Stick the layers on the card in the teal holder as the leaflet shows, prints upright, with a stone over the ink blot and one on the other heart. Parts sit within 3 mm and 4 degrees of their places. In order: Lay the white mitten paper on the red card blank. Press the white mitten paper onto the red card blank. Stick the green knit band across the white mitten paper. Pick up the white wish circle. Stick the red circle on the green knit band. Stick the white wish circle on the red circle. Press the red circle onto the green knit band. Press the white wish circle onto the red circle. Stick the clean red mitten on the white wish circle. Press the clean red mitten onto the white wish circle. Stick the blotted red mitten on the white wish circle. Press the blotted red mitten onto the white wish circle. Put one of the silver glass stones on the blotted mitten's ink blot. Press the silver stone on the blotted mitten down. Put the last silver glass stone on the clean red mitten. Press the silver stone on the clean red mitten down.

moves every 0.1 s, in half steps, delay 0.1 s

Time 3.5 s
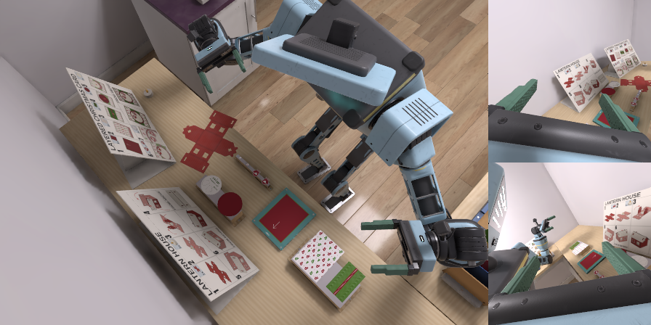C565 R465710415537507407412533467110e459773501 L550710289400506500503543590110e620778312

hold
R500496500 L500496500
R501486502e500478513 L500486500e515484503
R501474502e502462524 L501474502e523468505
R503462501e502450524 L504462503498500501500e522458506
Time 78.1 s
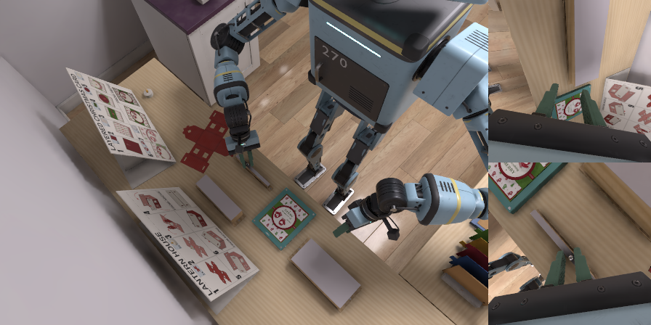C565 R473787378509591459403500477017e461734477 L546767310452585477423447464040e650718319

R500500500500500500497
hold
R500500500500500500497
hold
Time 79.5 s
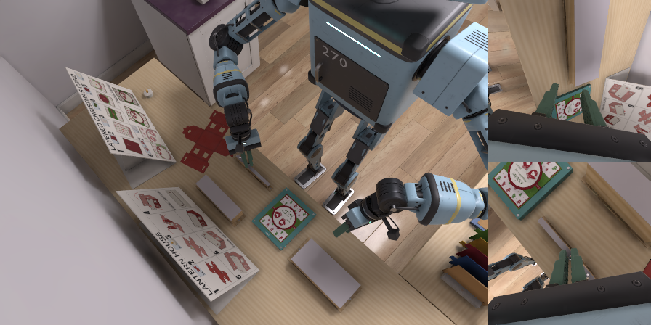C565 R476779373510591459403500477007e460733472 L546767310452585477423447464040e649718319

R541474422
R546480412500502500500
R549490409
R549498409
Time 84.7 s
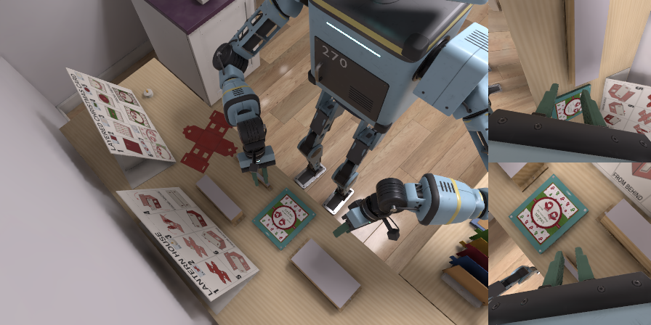C565 R482773360509590458403499478021e462732461 L546767310452585477423447464040e650718319

R445510580
R447516580
R455522571
R462526555
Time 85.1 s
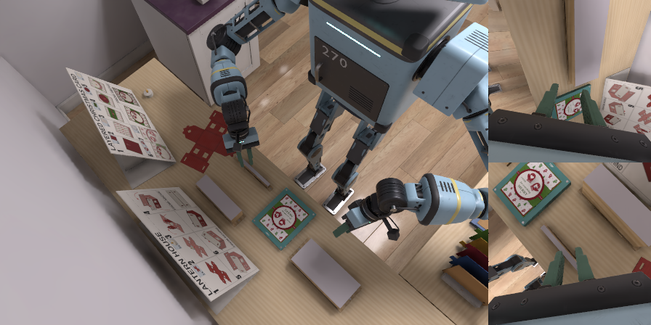C565 R470776378509591459403499477021e458729479 L546767310452585477423447464040e650718319

R474528536
R486528522
R495518510
hold
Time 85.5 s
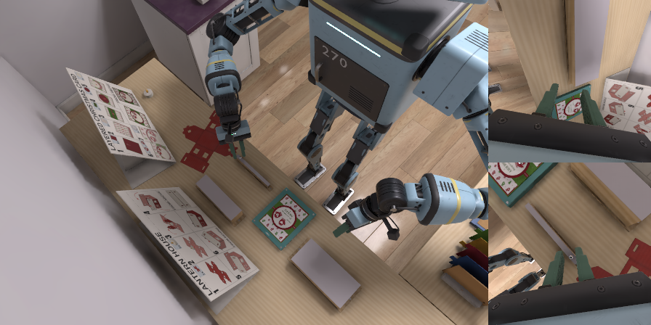C565 R466781386509591459403499477021e458729485 L546767310452585477423447464040e650718319

hold
R500510500499500498497
R502518499
R504522501502500499497
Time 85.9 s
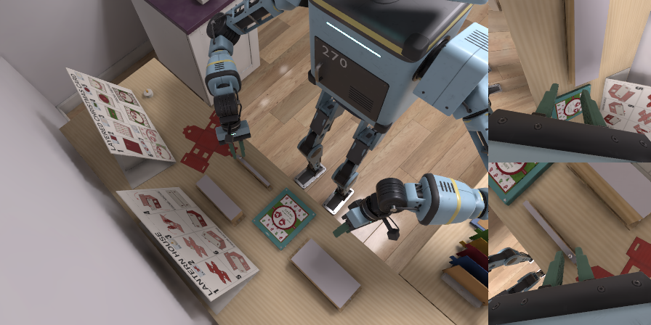C565 R465783386510591459403500477018e459730485 L546767310452585477423447464040e649718319

R504518499
R502514499
R500510500
R498506501
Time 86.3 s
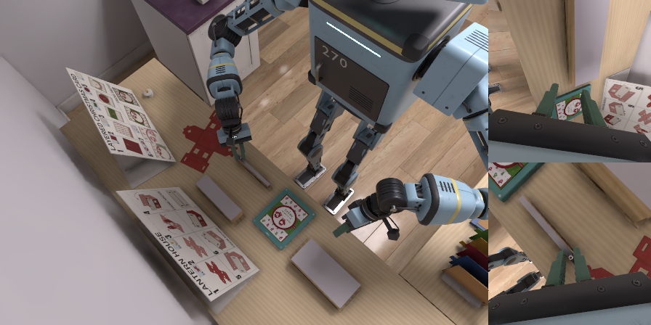C565 R466787386510591459403500477015e460731485 L546767310452585477423447464040e649718319

hold
hold
R500502500500500500497
hold
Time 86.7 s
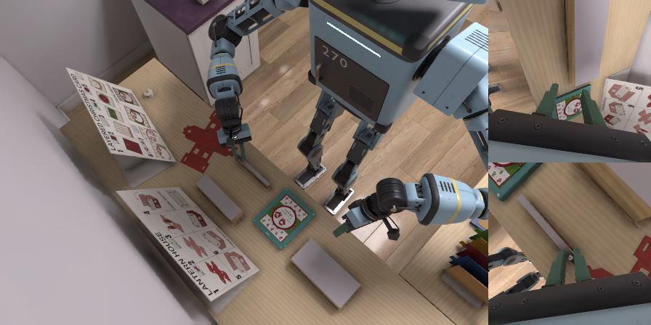C565 R466787386510591459403500477012e460731485 L546767310452585477423447464040e650718319

R500502500500500500497
hold
R500502500500500500497
hold
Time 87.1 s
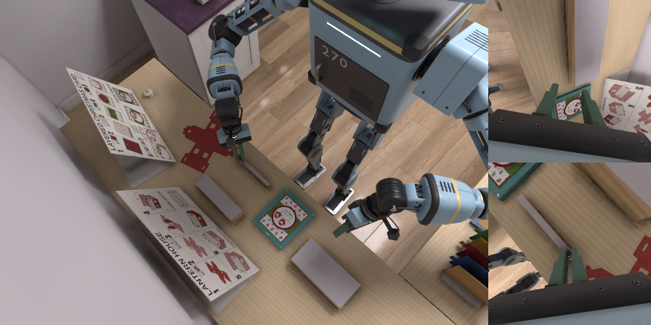C565 R466787386510591459403500477007e460731485 L546767310452585477423447464040e650718319

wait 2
R500496500
R499488498
R503474490
R511466482
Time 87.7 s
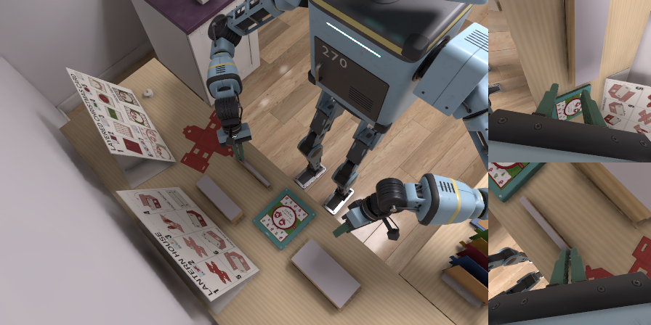C565 R466784385510591459403500477007e459730484 L546767310452585477423447464040e650718319

R523466462
R532472447
R540476431
R545480423
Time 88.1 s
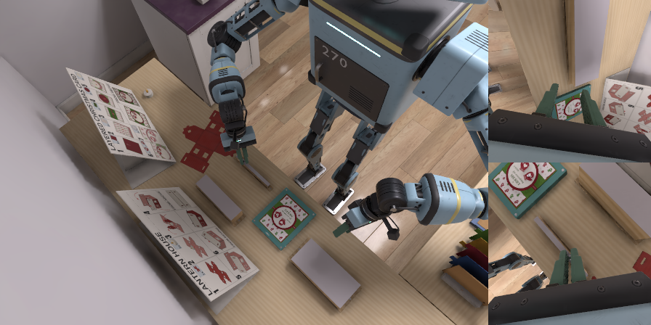C565 R473777374510591459403500477007e460732473 L546767310452585477423447464040e649718319

R548484418
R549488415
R548494418
R550498419
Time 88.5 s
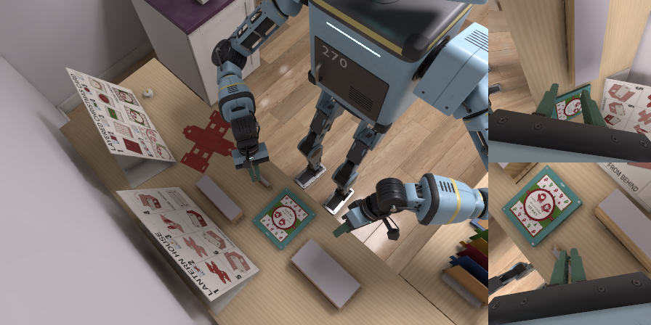C565 R484775355510591460403501477007e465733453 L546767310452585477423447464040e649718319

R548502418498502501500
R548506418
R549512420
R546518425
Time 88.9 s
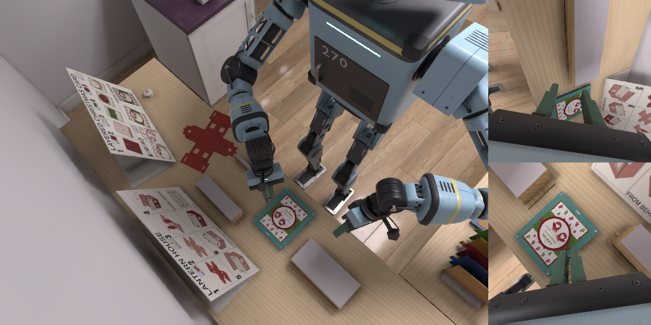C565 R494777337510591459403501478007e475732435 L546767310452585477423447464040e649718319

R537524436
R529528450
R517532469
R509530484
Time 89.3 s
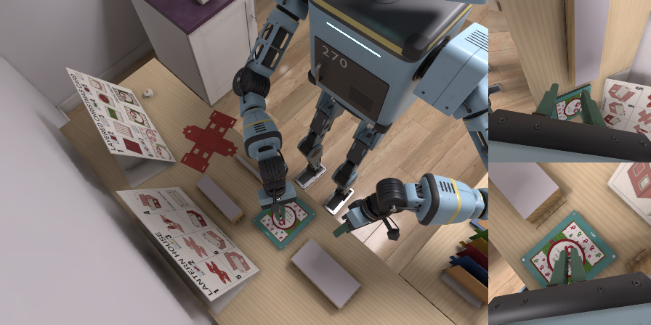C565 R501783325510591459403501478007e484731424 L546767310452585477423447464040e649718319

R502518495
hold
hold
hold
R500508500500502500500
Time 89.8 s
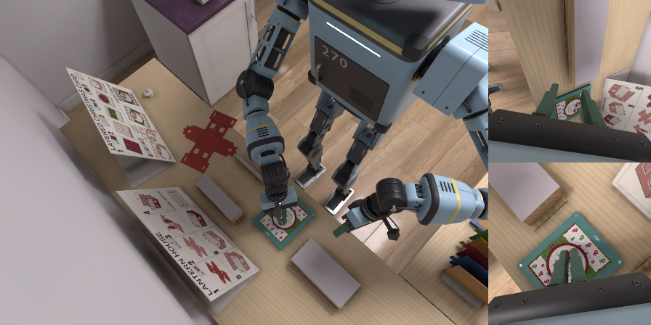C565 R501785325510591459403500478007e485731423 L546767310452585477423447464040e650718319

R500516500
R502518499
R501514497
R499512498
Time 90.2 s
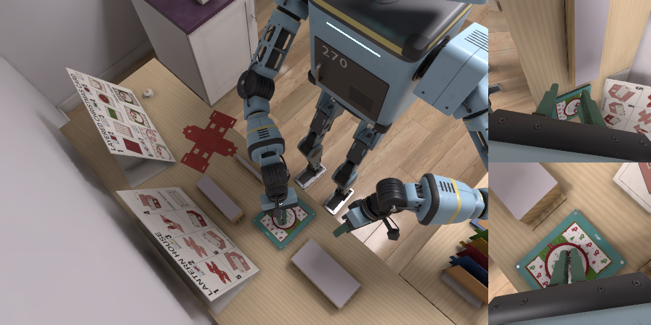C565 R502788325509591459402500478007e486732423 L546767310452585477423447464040e650718319

R500508500500500500507
hold
hold
hold
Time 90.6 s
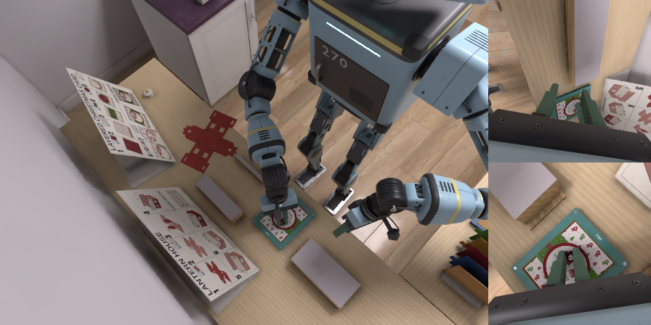C565 R502790325509591459402500478014e487732423 L546767310452585477423447464040e650718319

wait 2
R500496500
R500490500
R504486501
R509488501
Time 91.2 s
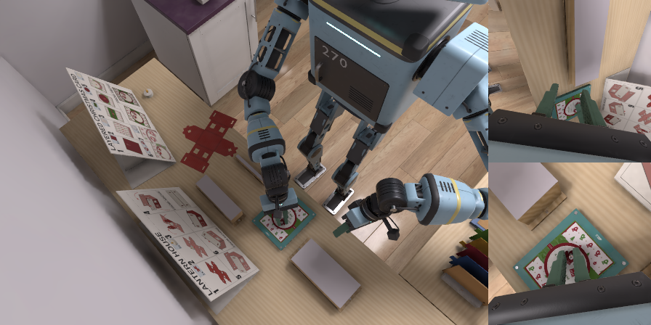C565 R502788325510591459402500478014e486732423 L546767310452585477423447464040e650718319

R511496501
R511504501
R508508499
R504508501
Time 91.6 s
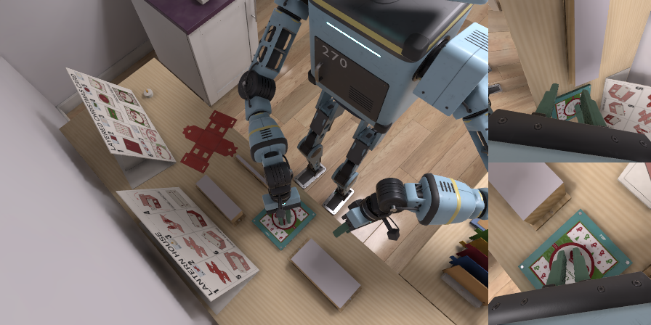C565 R504788325509591459402500479014e487732423 L546767310452585477423447464040e650718319

R503510501
R500510500
hold
hold
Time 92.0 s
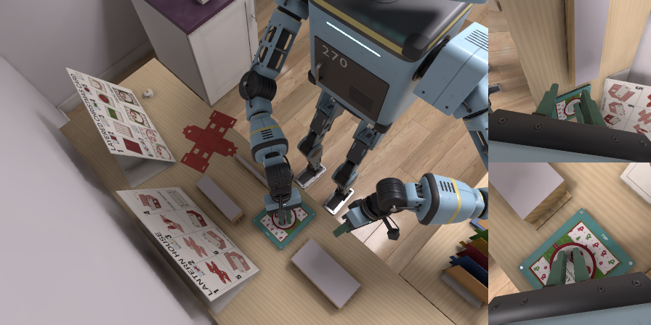C565 R504789325509591459402500478014e487733423 L546767310452585477423447464040e650718319

hold
hold
R498498501
R498488501500500500540
R498468505500500500540
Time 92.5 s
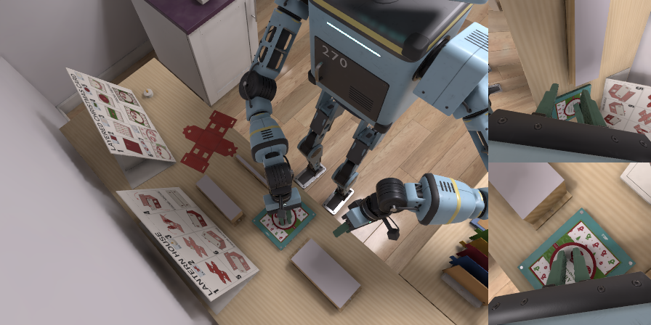C565 R504788325509591459402500478014e487733423 L546767310452585477423447464040e650718319

R498452511500500500540
R492442526500500500531
R488440540
R482442557
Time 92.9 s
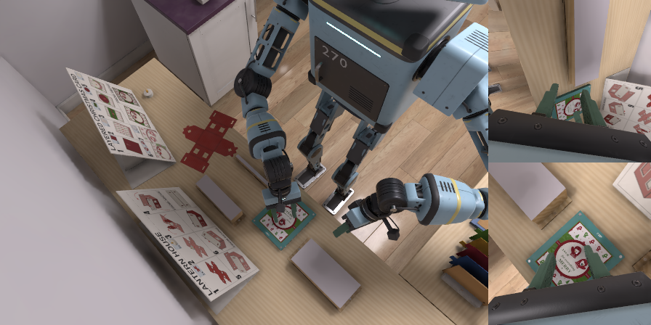C565 R503777329509591458402500479060e480731428 L546767310452585477423447464040e650718319

R480444566
R480454566e463504551
R481464562
R486476551
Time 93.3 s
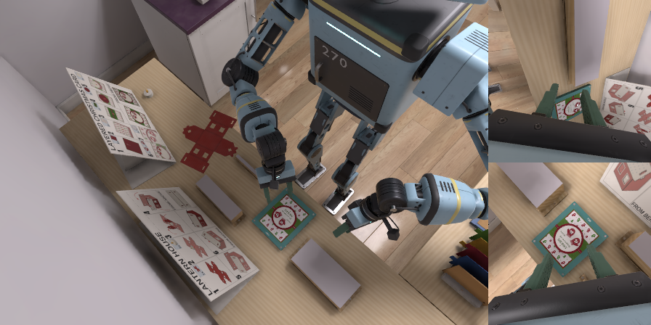C565 R499766343509590458402500479060e471731439 L546767310452585477423447464040e650718319

R488482540
R495492523
hold
hold
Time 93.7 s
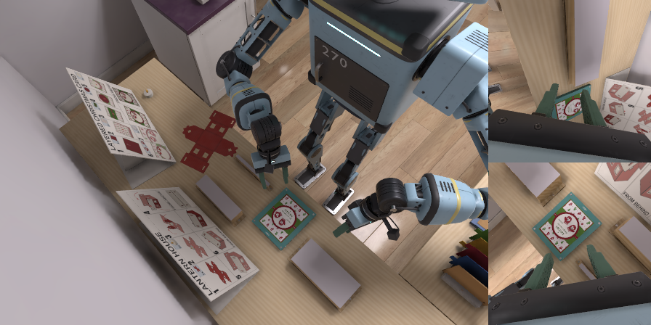C565 R497763350509590458402500478060e468731443 L546767310452585477423447464040e650718319

hold
R498500501
hold
hold
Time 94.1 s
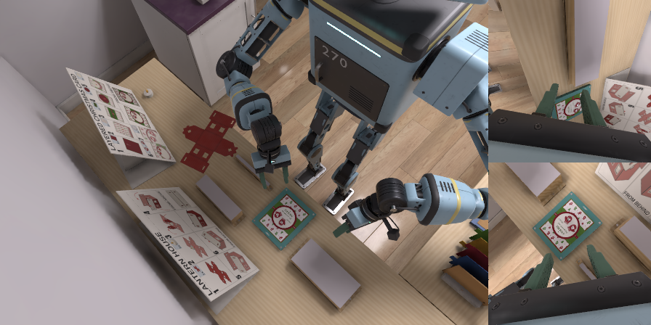C565 R497763350509591459402500478060e468731443 L546767310452585477423447464040e650718319

hold
hold
hold
hold
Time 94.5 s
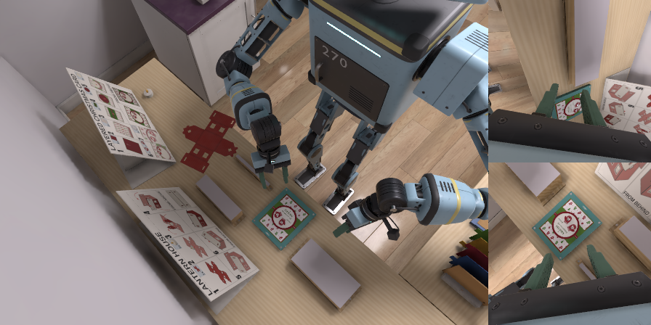C565 R497763350509591459402500478060e468731443 L546767310452585477423447464040e650718319

hold
hold
hold
hold
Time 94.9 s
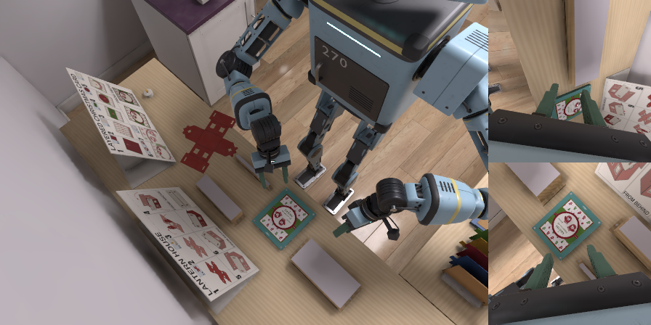C565 R497763350509591459402500478060e468731443 L546767310452585477423447464040e650718319

done
